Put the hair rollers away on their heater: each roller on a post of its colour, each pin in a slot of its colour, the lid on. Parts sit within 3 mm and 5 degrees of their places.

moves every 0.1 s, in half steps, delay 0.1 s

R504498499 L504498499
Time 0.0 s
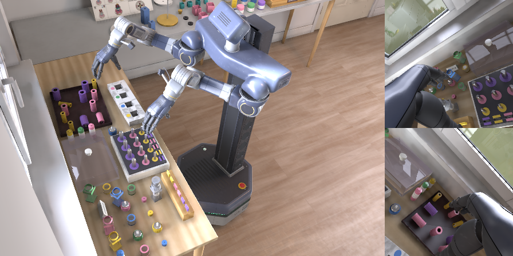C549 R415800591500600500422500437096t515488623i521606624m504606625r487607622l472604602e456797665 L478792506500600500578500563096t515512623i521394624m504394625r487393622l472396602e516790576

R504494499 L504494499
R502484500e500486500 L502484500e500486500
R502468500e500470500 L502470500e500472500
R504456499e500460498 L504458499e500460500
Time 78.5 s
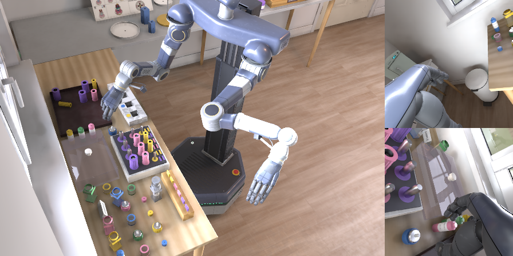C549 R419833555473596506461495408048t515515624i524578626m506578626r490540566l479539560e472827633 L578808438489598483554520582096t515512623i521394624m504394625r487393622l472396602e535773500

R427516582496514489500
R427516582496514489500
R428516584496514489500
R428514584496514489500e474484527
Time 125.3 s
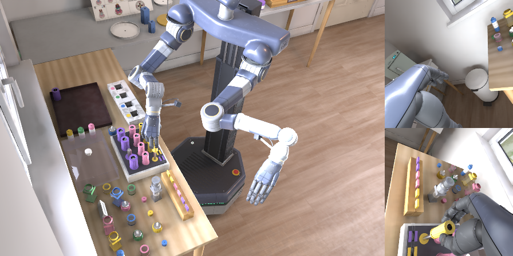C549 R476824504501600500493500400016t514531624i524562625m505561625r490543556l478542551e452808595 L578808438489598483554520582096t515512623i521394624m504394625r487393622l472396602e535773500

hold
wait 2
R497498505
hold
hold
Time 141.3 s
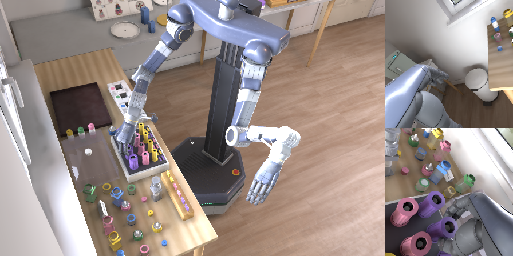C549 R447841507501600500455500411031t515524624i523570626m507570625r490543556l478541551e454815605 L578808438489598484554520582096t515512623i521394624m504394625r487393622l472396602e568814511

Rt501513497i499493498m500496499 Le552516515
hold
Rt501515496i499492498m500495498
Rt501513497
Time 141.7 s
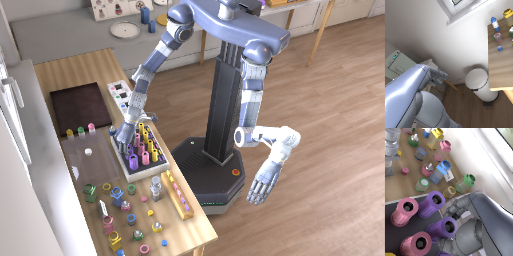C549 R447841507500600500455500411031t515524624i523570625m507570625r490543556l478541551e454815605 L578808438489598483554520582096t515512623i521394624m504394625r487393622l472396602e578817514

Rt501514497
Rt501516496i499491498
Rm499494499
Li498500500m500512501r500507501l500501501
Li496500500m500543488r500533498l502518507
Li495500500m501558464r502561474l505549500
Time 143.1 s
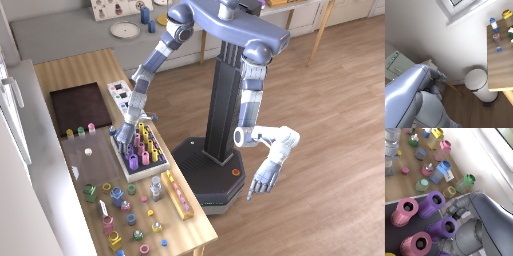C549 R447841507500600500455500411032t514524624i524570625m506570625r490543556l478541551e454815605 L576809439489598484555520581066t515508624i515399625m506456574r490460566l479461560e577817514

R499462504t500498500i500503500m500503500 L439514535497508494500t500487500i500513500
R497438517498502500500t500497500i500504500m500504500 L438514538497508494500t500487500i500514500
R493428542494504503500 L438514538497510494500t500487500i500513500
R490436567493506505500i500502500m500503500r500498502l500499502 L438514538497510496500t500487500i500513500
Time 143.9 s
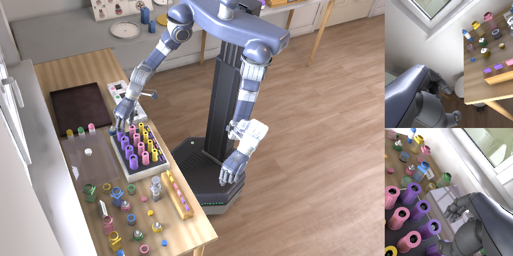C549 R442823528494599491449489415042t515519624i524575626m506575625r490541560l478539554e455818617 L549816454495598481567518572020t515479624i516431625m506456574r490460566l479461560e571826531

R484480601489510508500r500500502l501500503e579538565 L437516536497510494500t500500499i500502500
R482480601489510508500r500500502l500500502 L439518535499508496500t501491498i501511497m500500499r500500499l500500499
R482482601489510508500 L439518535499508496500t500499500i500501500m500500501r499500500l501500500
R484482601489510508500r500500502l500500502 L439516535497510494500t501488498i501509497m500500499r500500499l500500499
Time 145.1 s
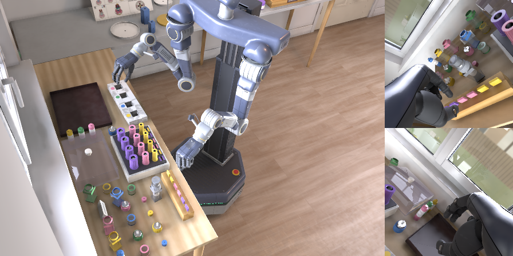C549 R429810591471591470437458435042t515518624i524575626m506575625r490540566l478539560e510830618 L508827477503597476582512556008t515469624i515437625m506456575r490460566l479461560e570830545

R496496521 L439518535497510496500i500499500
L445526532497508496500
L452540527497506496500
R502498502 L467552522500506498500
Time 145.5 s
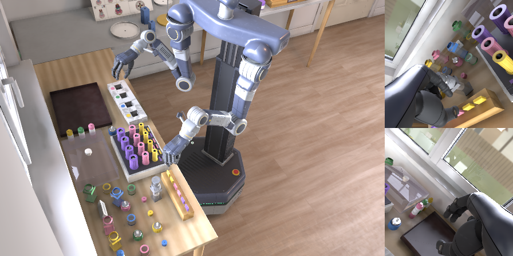C549 R428809595470590469436457436042t515518624i524575626m506575625r490540566l478539560e509830619 L495833484505596474586510551009t515471625i515437625m506456575r490460566l478461560e568829545

L484554513
L495544505500502500500
L498522502
hold
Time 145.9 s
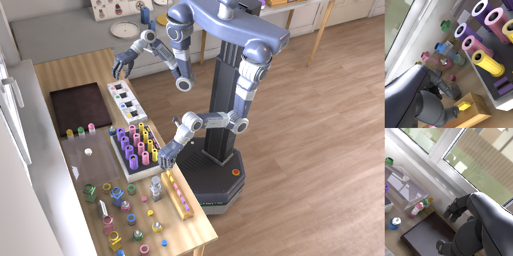C549 R429809595470590469436457436042t515518624i524575626m506575625r490540566l478539560e509830619 L491843486505596474587509549009t515471625i515436625m506456575r490460566l478461560e570830548

hold
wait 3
L502496502
hold
L500498500
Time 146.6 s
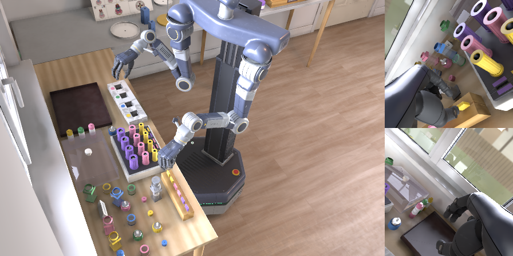C549 R428809595470590469436457436042t515518624i524575626m506575625r490540566l478539560e509830619 L491843487505596473587509549009t515471625i515436625m506456575r490460566l478461560e570830548

hold
hold
L502516502
L502534502
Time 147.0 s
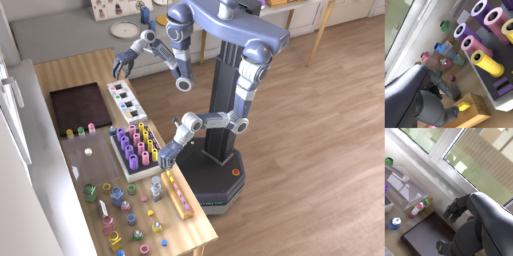C549 R428809595470590469436457436042t515518624i524575626m506575625r490540566l478539560e509830619 L491843486505596473587509548009t515471625i515436625m506456575r490460566l478461560e570830548

L504538501
L502532500
L502520500
hold
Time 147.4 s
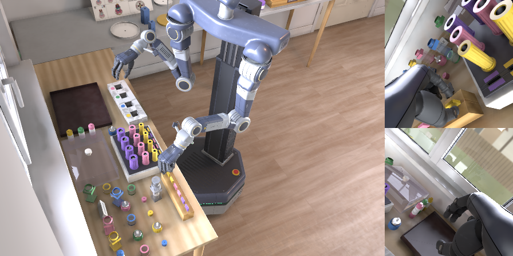C549 R428809595470590469436457436042t515518624i524575626m506575625r490540566l478539560e509830619 L491851486505596474587509549009t515471625i515436625m506456575r490460566l478461560e572831550

hold
Lt500495500i500503501
Lt500494500
Lt500494500i500505500
Lt500494500i501507500
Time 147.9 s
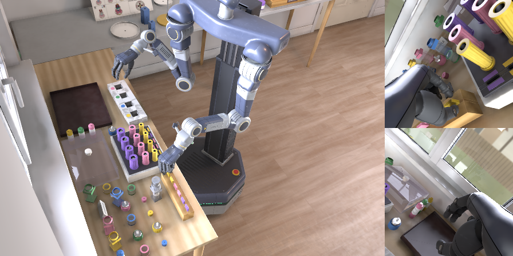C549 R428809595470590469436457436042t515518624i524575626m506575625r490540566l478539560e509830619 L491851486505596473587509549005t515467625i515438626m506456575r490460566l478461560e573831551

Lt500495500i501507500
Li501507500
L500494502t500497499i500504499
L500472502t501492497i501508497m500500498r500500498l500500498
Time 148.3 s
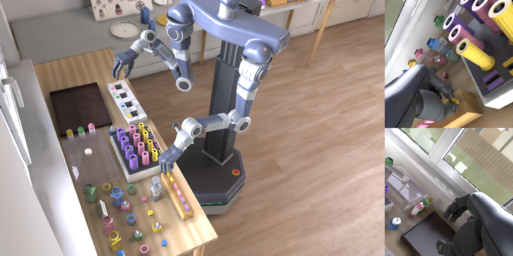C549 R428809595470590469436457436042t515518624i524575626m506575625r490540566l478539560e509830619 L491851486505596473587509549000t515463625i516444627m506456575r490460566l478461560e573831551

L500446502t501488495i502511495m500500497r500500497l501500497
L499422504t501487495i502512495m500500497
L497414515m500500497r500500497l501499497
L484438548498500502500m500500497r500500497
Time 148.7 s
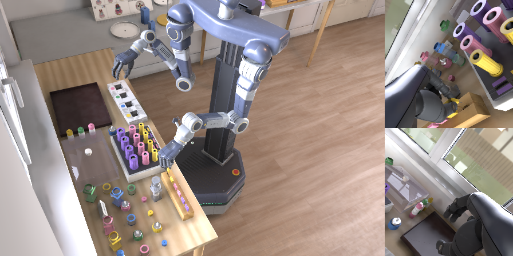C549 R428809595470590469436457436042t515518624i524575626m506575625r490540566l478539560e509830619 L491841487505596473587509549000t515462624i516445626m506456572r490460564l479461557e570830547

L471472578m500500497l501499498
L464492594498500502500m500500497r500500497l500500498
L463498596499502504500
L464500596499502504500m500500497r500499497l500500498
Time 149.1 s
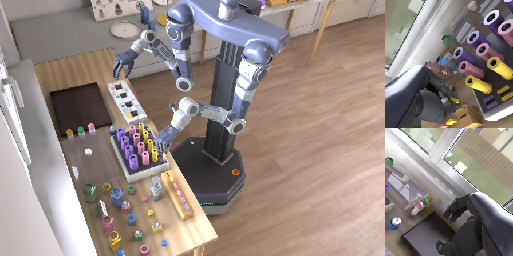C549 R428809595470590469436457436042t515518624i524575626m506575625r490540566l478539560e509830619 L485832501503596472587511548000t515462624i516445626m506456569r490460561l479460555e567830547

L464500594499500504500
L464500594499500504500m500500497r500499498l500499498
L464500594499502504500
L464498596499502504500m500500497r500499499
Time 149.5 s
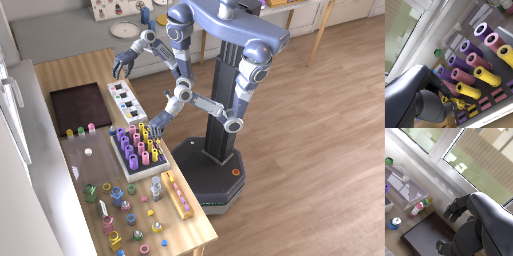C549 R428809595470590469436457436042t515518624i524575626m506575625r490540566l478539560e509830619 L477832522500596471587515548000t515462624i516445626m506456566r490459558l479460553e565830549

L464498594499500504500
L466498594499500504500m500499498r500499499l500499499
L467500589
L475512565498500502500
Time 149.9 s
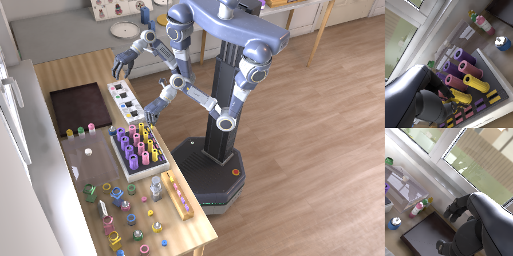C549 R428809595470590469436457436042t515518624i524575626m506575625r490540566l478539560e509830619 L469832542497595470586518547000t515462624i516445626m506455563r490458557l478459552e557828550

L486524537t502488497r499499499
L497520517
hold
hold
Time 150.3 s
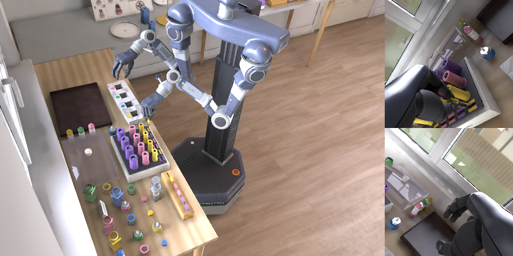C549 R428809596470590469436457436042t515518624i524575626m506575625r490540566l478539560e509830619 L465836552496595469586519547000t515462625i516445626m506455562r490457556l478458551e554827551

hold
L497504496500498500500
L493510495498494500500
L495510497
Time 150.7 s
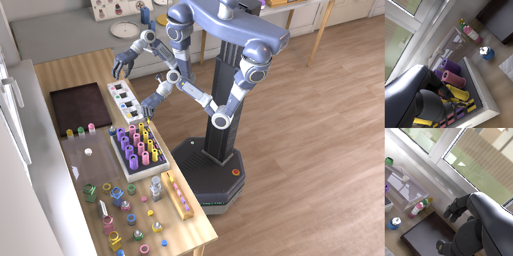C549 R428809596470590469436457436042t515518624i524575626m506575625r490540566l478539560e509830619 L464836552496595469586519548000t515462625i516445626m506455562r490457556l478458551e554827551

L500508500
L502508500
L502510500
L502508500
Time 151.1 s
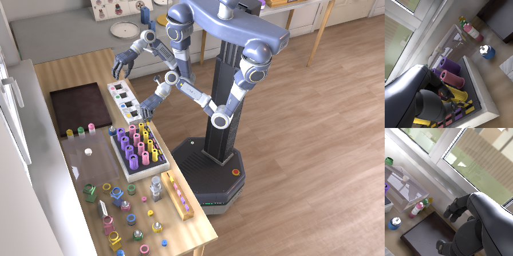C549 R428809596470590469436457436042t515518624i524575626m506575625r490540566l478539560e509830619 L463839552497595468585520549000t515462625i516445626m506455562r490457556l478458551e553827552

hold
hold
hold
L502508500499500504500
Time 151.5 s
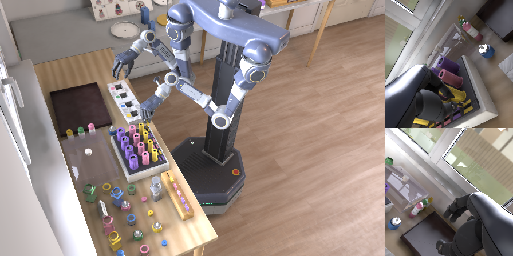C549 R428809596470590469436457436042t515518624i524575626m506575625r490540566l478539560e509830619 L463840551497595468585520549000t515462625i516445626m506455562r490457556l478458551e554827552

L502518500496500509500
L502522502491500518500
L504522501489500526500
L504524499487500529500
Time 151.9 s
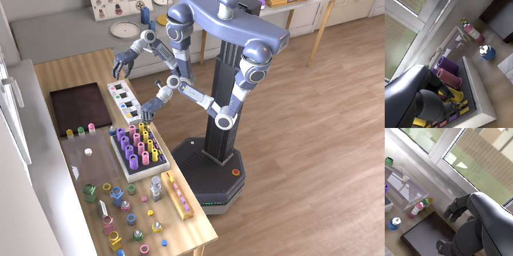C549 R428809596470590469436457436042t515518624i524575626m506575625r490540566l478539560e509830619 L463844551488592464583530548000t515462625i516445626m506455562r490457556l478458551e558828552

L502526500485500529500
L502522502488500524500
L502516502491500518500
L502510500
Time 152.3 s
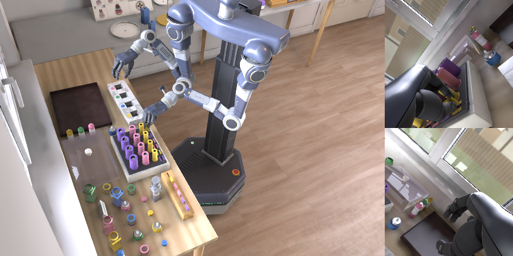C549 R428809596470590469436457436042t515518624i524575626m506575625r490540566l478539560e509830619 L463848551471585456575549544000t513461625i516444626m506455562r490457556l478458551e568830553

L500504500499500504500
L500500498t504489496
hold
Lt504492497i502510497
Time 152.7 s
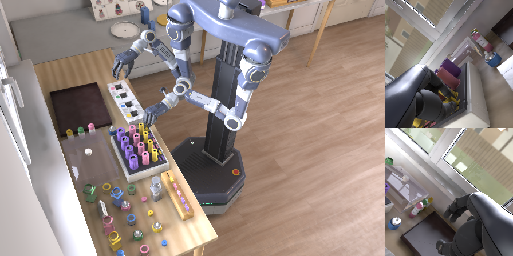C549 R428809596470590469436457436042t515518624i524575626m506575625r490540566l478539560e509830619 L463849552468583455574552544000t513461624i516444626m506455562r490457556l478458551e570831554

Lt501497499i500503499
Lt500501501i500499500
Lt500502501i500498500
Lt500503500i500497499
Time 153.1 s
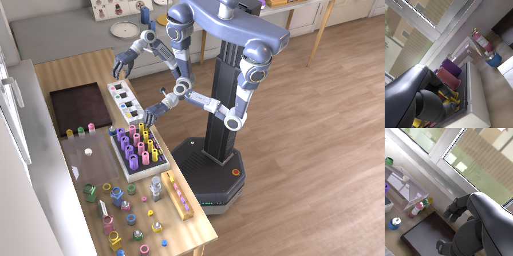C549 R428809595470590469436457436042t515518624i524575626m506575625r490540566l478539560e509830619 L462849551468583455574552544000t513463625i516442626m506455562r490457556l478458551e570831554

Lt500504500i499496500
Lt501506499i499496499m500501505r500500503l501502504
Lt502506500i499498500m500501504r500501503l500501503
Lt503506500m500501507r500502507l501502506
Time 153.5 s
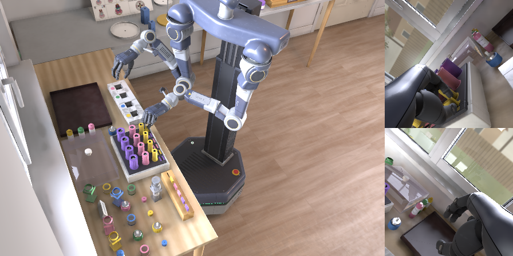C549 R428809595470590469436457436042t515518624i524575626m506575625r490540566l478539560e509830619 L462849551468583455573552544003t513465624i515438626m507455565r490458557l478459553e570831554

Li500501500m500500503r500501503l500501503
L502496502t502506501i500501500m500502505l500500503
L504472501500500498500t502506502m500501504r500500502l500500502
L504444501501500496500
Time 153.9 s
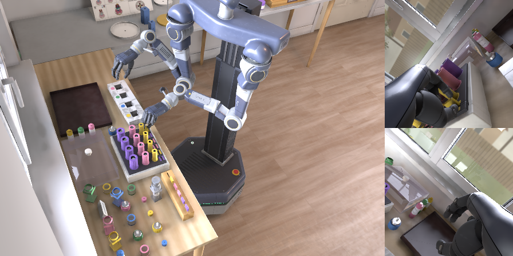C549 R428809595470590469436457436042t515518624i524575626m506575625r490540566l478539560e509830619 L463848551469583455574551544007t515469624i515438626m507457570r490459561l478460557e570831553

L502434502507500484500t500499500m500500502
L502438500513500473500t499497500m500499502r500500502l501500501
L503434495515500473500r500500502l501500501
L509432484512500477500t499500500i500498500
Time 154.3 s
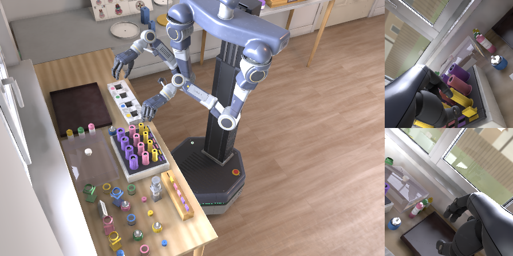C549 R428809595470590469436457436042t515518624i524575626m506575625r490540566l478539560e509830619 L463835551481590460580538547008t516470625i515438626m507457574r490459564l478461559e562829552

L526458451507500484500
L540490418506500491500r500501501
L547508402505502495500
L547510400504502497500
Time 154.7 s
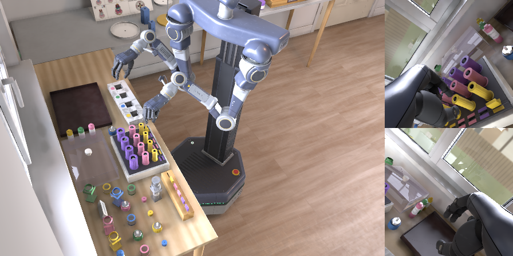C549 R428809596470590469436457436042t515518624i524575626m506575625r490540566l478539560e509830619 L469828539490594467583526549009t515471625i515436626m507456574r490460566l479461559e559828550

L545508402504500497500
L545508402504500497500
L545510402504500497500
L545510402505500495500
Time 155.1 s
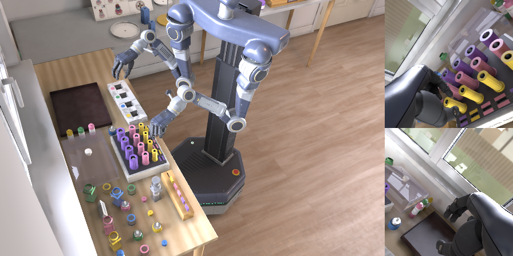C549 R428809595470590469436457436042t515518624i524575626m506575625r490540566l478539560e509830619 L479831517492595470584522549009t515471625i515436626m507456574r490460566l479461559e569830551

L545508402505502495500
L543508403504502497500
L545508402504500497500
L545508402503500495500
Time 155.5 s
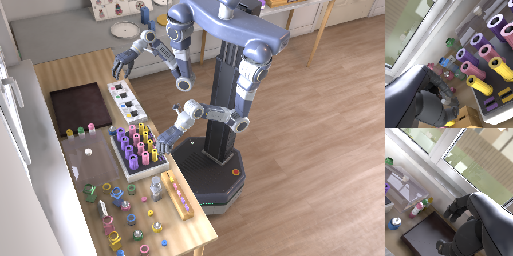C549 R428809595470590469436457436042t515518624i524575626m506575625r490540566l478539560e509830619 L488833495495596474585518549009t515471625i515436626m507456574r490460566l479461559e571831551

L546510404503500495500
L546510404505502495500
L545508402506502497500
L543508403504500497500
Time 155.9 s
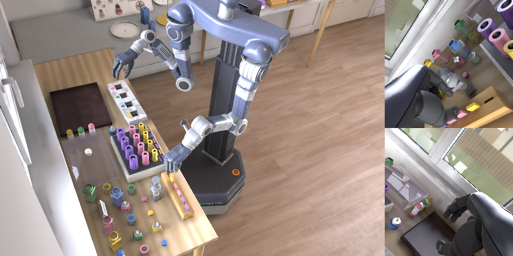C549 R428809595470590469436457436042t515518624i524575626m506575625r490540566l478539560e509830619 L498835474498597477587513548009t515471625i515436626m507456574r490460566l479461559e568829544

L544510405503500495500
L543512411503500495500
L531524435
L518534466502500500500
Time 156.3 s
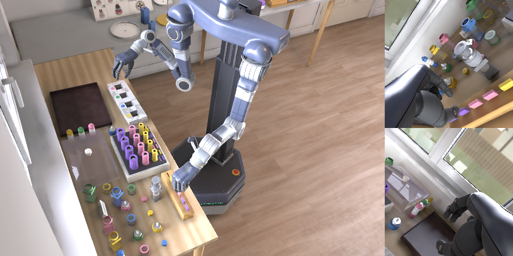C549 R428809595470590469436457436042t515518624i524575626m506575625r490540566l478539560e509830619 L507838454501598480587509549009t515471625i515436626m507456574r490460566l479461559e565826534

L508524488500500500500
hold
hold
hold
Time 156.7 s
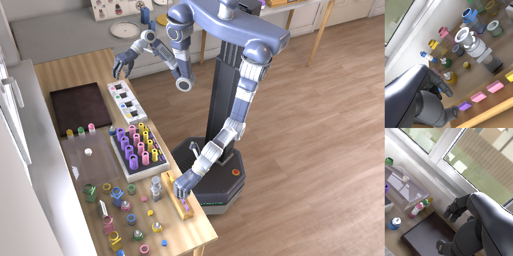C549 R429809595470590469436457436042t515518624i524575626m506575625r490540566l478539560e509830619 L509843451501598481587509549009t515471625i515436626m507456574r490460566l479461559e565826532

hold
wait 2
L498500502
hold
L500498502
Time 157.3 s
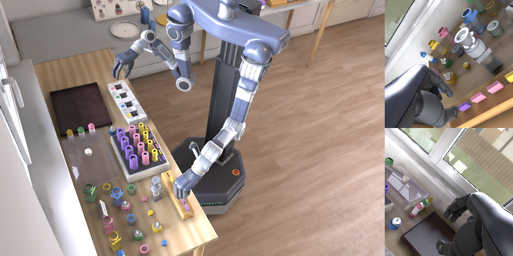C549 R429809595470590469436457436042t515518624i524575626m506575625r490540566l478539560e509830619 L508843451501598481587509549009t515471625i515436626m507456574r490460566l479461559e565826533

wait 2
L502516502
L505534503
L505540503
L502534502
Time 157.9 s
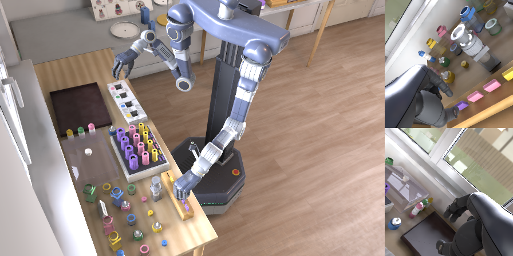C549 R429809595470590469436457436042t515518624i524575626m506575625r490540566l478539560e509830619 L509846451501598481587509549009t515471625i515436626m507456574r490460566l479461559e566826534

L500520502
hold
hold
Lt500495500i500506500
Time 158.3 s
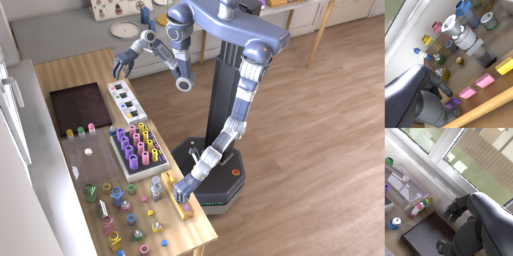C549 R429809595470590469436457436042t515518624i524575626m506575625r490540566l478539560e509830619 L509851451501598481587509549009t515471625i515436626m507456574r490460566l479461559e567827536

Lt500494500
Lt500494500i501507500
Lt500494500i501507500
Lt500495500i501507500
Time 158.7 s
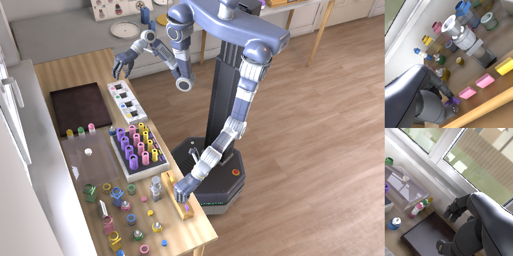C549 R429809595470590469436457436042t515518624i524575626m506575625r490540566l478539560e509830619 L509851451501598481587509549001t515465625i516443626m507456574r490460566l479461559e567827536

Lt500498499
Lt501494497i501507497m500500499r500500499
Lt501489496i502510496m500500497r500500497l500500497
L502494502t501487495i502511495l501500497
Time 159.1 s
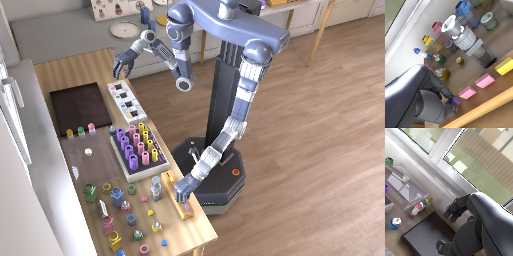C549 R429809595470590469436457436042t515518624i524575626m506575625r490540566l478539560e509830619 L509851451501598481587509549000t515464624i516446626m507456574r490460566l479461559e567827536

L502468502t501488496m500500497r500500497
L500438502m500500497r500500497l501499498
L499414504m500500497l501500498
L495406515m500500497r500500497l500500498
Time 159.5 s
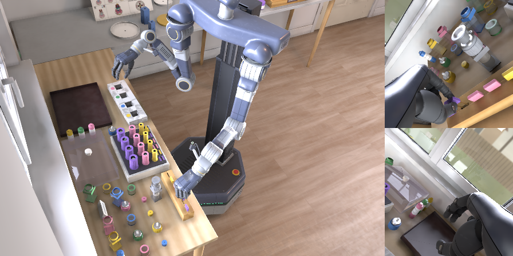C549 R429809595470590469436457436042t515518624i524575626m506575625r490540566l478539560e509830619 L509842451501598481587509549000t515463624i516446625m507456570r490460562l479460556e566826534

L482430546m500500497r500499497l500500498
L468462579500500502500
L459488599498500502500m500500497r500499497l500499498
L457498601498500502500
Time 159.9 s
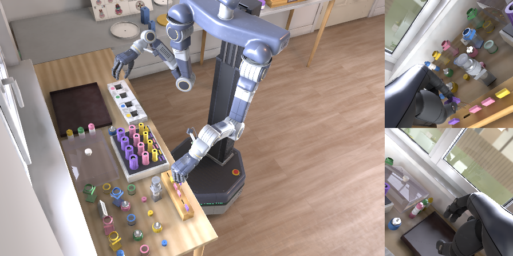C549 R429809595470590469436457436042t515518624i524575626m506575625r490540566l478539560e509830619 L504830463500598480587510549000t515463624i516446625m507456566r490460559l479460553e564825533

L457502601499500504500
L459504599m500499498r500499499l500499499
L459504599498502502500
L459502601498502502500
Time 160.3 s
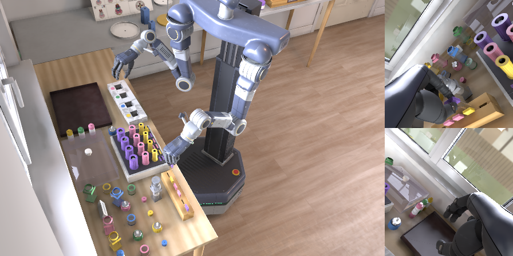C549 R428809595470590469436457436042t515518624i524575626m506575625r490540566l478539560e509830619 L494830485498598479586513549000t515463624i516446625m507455564r490459557l478459552e567829544

L459502601501500504500r499498499
L459504601501500504500
L459504599
L457502599498502502500
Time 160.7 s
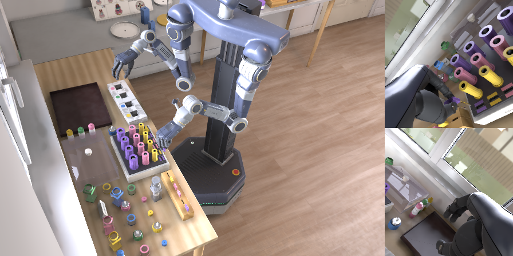C549 R428809595470590469436457436042t515518624i524575626m506575625r490540566l478539560e509830619 L485831507495597478586515548000t515463624i516446625m507455563r490457556l478458551e570830549

L457502599
L459502601499500504500
L459502599
L462506594500502502500
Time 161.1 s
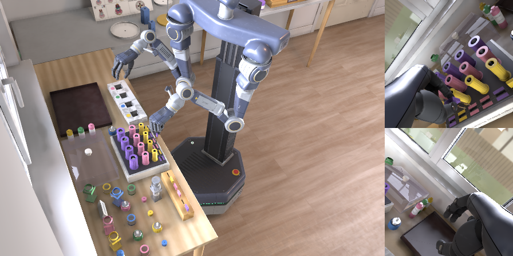C549 R428809595470590469436457436042t515518624i524575626m506575625r490540566l478539560e509830619 L475832529493597477586518548000t515463624i516446625m507455563r489457556l478458551e567830550

L472516570500502502500
L485526543500500502500
L493518519
L501506506
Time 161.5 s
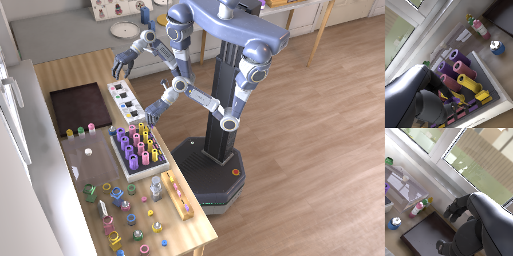C549 R428809596470590469436457436042t515518624i524575626m506575625r490540566l478539560e509830619 L469836542492597477586518547000t515463624i516446625m507455563r489457556l478458551e563829551

hold
hold
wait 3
L504500497
hold
